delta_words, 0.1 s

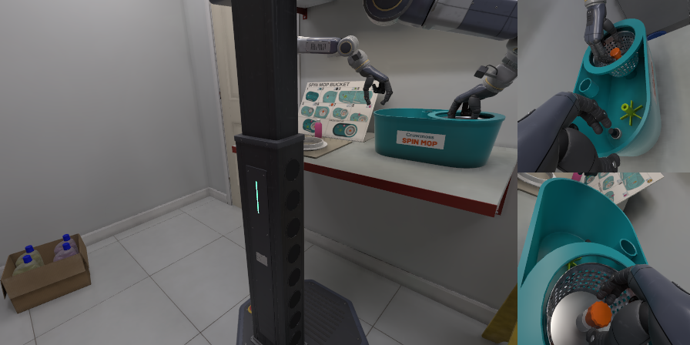R 681 214 929, -6 100 0, -26 -2 97, 41, tips 15 19 125, 23 75 126, 6 75 126, -10 41 66, -21 39 60. L 449 139 1089, 0 100 0, -96 0 28, 35, tips 15 -22 124, 24 -72 125, 6 -72 125, -10 -40 66, -21 -39 60. Base. Camera 1203, -2 35 94, 100 6 0

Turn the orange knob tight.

R away 1 tipaway 2 ccw 25 close 1t500500500m500500500l500500500 L right 0 open 1t500500500i500500500m500501500r500500500l500500500 B500500500
